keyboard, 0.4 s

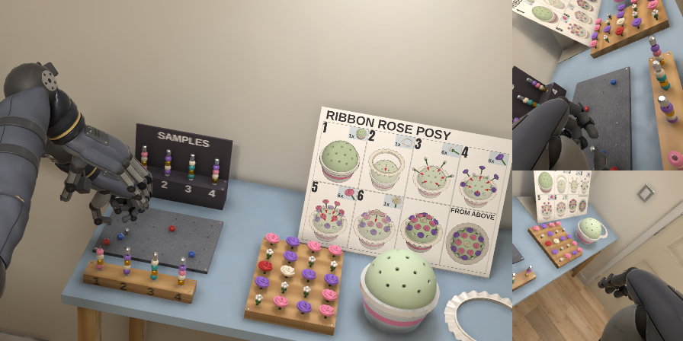R -150 800 1088, 0 100 0, 98 0 17, 96, tips 15 -12 123, 21 106 124, 4 106 125, -13 107 122, -28 104 102. L -165 1088 1383, 0 100 0, -94 0 -35, 9, tips 18 -30 106, 18 -64 107, 6 -44 74, -10 -41 65, -22 -39 59. Camera 1162, 6 56 83, 99 -11 0

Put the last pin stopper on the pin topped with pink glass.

L> d11 f34 w47 e8 x1
